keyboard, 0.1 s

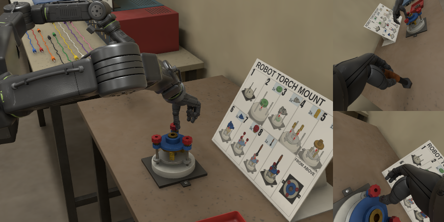R 40 586 1066, 0 100 0, 71 0 70, 44, tips 10 10 105, 20 67 106, 6 67 105, -9 34 56, -18 33 50. L -160 525 1406, 0 100 0, -90 0 43, 15, tips 13 -24 105, 18 -53 106, 4 -51 105, -10 -45 102, -23 -46 92. Base. Camera 715, -1 46 89, 100 2 0

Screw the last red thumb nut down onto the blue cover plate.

R> a8 r2 x1 thumb 1 2 0 L> x15
